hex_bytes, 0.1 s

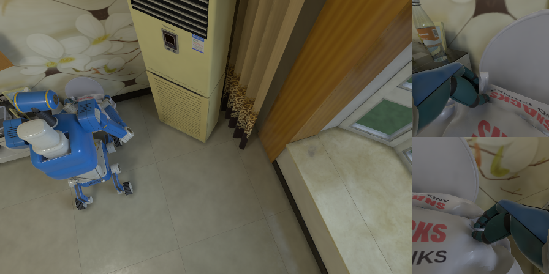R -832 2006 1207, -46 88 9, 20 0 98, 6, tips 15 35 124, 21 55 126, 4 57 125. L -1064 1960 1179, 21 81 55, 93 0 -36, 9, tips 15 -34 124, 21 -59 125, 4 -57 126. Base. Camera 2406, 3 91 40, 100 -3 0

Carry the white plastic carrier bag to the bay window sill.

800800800800800800FFF8028108008007EE8028007EC801800800800800800800FE88007F380080081C801800812801800800800
